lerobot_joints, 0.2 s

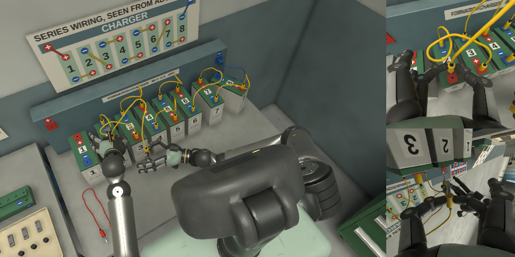R joints 42 43 -94 95 32 9 -36, 574 -19 946, 63 78 -1, -78 63 0, 9, tips 0 -16 128, 23 78 145, 0 11 130, -23 78 145. L joints 9 0 -18 106 5 -55 81, 673 75 985, 83 -20 -52, -31 -94 -14, 9, tips 0 16 144, 23 -78 145, 0 -11 145, -23 -78 145. Torso joints 813. Base. Camera 7 129 1918, 48 -31 -82, -52 -86 2
{"right_j1.pos": 42.0, "right_j2.pos": 43.5, "right_j3.pos": -94.5, "right_j4.pos": 94.5, "right_j5.pos": 31.9, "right_j6.pos": 9.2, "right_j7.pos": -36.2, "right_grip.pos": 7, "right_thumb_x.pos": 0.0, "right_thumb_y.pos": -15.8, "right_thumb_z.pos": 128.3, "right_index_x.pos": 23.0, "right_index_y.pos": 78.1, "right_index_z.pos": 145.2, "right_middle_x.pos": 0.0, "right_middle_y.pos": 10.8, "right_middle_z.pos": 130.2, "right_ring_x.pos": -23.0, "right_ring_y.pos": 77.9, "right_ring_z.pos": 145.4, "left_j1.pos": 8.6, "left_j2.pos": -0.3, "left_j3.pos": -18.1, "left_j4.pos": 105.7, "left_j5.pos": 4.8, "left_j6.pos": -55.0, "left_j7.pos": 81.5, "left_grip.pos": 7, "left_thumb_x.pos": 0.0, "left_thumb_y.pos": 15.7, "left_thumb_z.pos": 143.9, "left_index_x.pos": 23.0, "left_index_y.pos": -77.9, "left_index_z.pos": 145.3, "left_middle_x.pos": 0.0, "left_middle_y.pos": -11.0, "left_middle_z.pos": 145.5, "left_ring_x.pos": -23.0, "left_ring_y.pos": -78.3, "left_ring_z.pos": 145.0, "t1.pos": 812.5, "forward.pos": 0.0, "left.pos": 0.0, "turn_left.pos": 0.0}

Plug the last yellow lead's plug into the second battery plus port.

{"right_j1.pos": 41.4, "right_j2.pos": 43.0, "right_j3.pos": -94.4, "right_j4.pos": 93.6, "right_j5.pos": 32.9, "right_j6.pos": 9.7, "right_j7.pos": -37.0, "right_grip.pos": 0, "right_thumb_x.pos": 0.0, "right_thumb_y.pos": -7.5, "right_thumb_z.pos": 124.0, "right_index_x.pos": 23.0, "right_index_y.pos": 78.0, "right_index_z.pos": 145.3, "right_middle_x.pos": 0.0, "right_middle_y.pos": -2.6, "right_middle_z.pos": 122.4, "right_ring_x.pos": -23.0, "right_ring_y.pos": 77.8, "right_ring_z.pos": 145.4, "left_j1.pos": 8.6, "left_j2.pos": -0.3, "left_j3.pos": -18.0, "left_j4.pos": 105.8, "left_j5.pos": 4.7, "left_j6.pos": -55.0, "left_j7.pos": 81.5, "left_grip.pos": 0, "left_thumb_x.pos": 0.0, "left_thumb_y.pos": -5.5, "left_thumb_z.pos": 134.3, "left_index_x.pos": 23.0, "left_index_y.pos": -77.8, "left_index_z.pos": 145.4, "left_middle_x.pos": 0.0, "left_middle_y.pos": 18.6, "left_middle_z.pos": 128.6, "left_ring_x.pos": -23.0, "left_ring_y.pos": -77.9, "left_ring_z.pos": 145.1, "t1.pos": 812.6, "forward.pos": 0.1, "left.pos": 0.2, "turn_left.pos": 0.0}
